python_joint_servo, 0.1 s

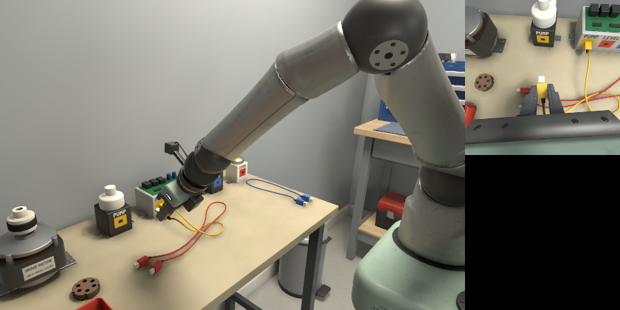R joints -79 46 -52 113 -90 -13 130, 539 328 123, 60 13 -79, 21 -98 0, 17. Torso joints 524. Camera -36 722 507, 64 -70 -33, -73 -68 2
arm.servo_j([-1.385, 0.795, -0.909, 1.972, -1.565, -0.226, 2.266])
arm.gripper.move(0.017)
torso.move(0.524)

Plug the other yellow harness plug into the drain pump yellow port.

arm.servo_j([-1.384, 0.800, -0.904, 1.970, -1.528, -0.216, 2.232])
arm.gripper.move(0.009)
